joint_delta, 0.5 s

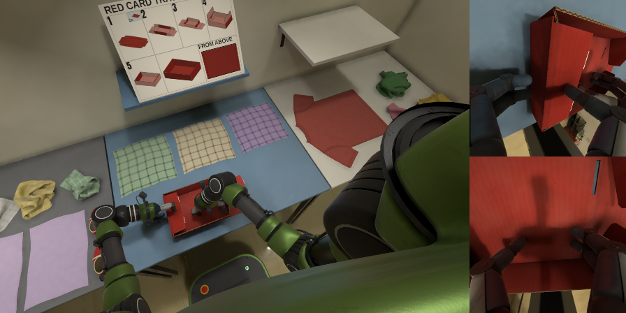R joints -19 -8 92 39 -71 103, 389 -44 18, 0 -1 -100, -5 -100 1, 70, tips 0 -44 144, 12 43 145, -12 43 145. L joints 10 1 76 68 -97 73, 431 107 44, -2 -51 -86, -5 -86 51, 45, tips 0 32 130, 12 -30 131, -12 -30 131. Torso joints 750. Base. Camera 91 -27 939, 46 -21 -86, -41 -91 0

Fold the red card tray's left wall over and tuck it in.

R504501487509506487501t500498500i500499500m500501501 L494502494493509499496t500498499i500503499m500503500 T499
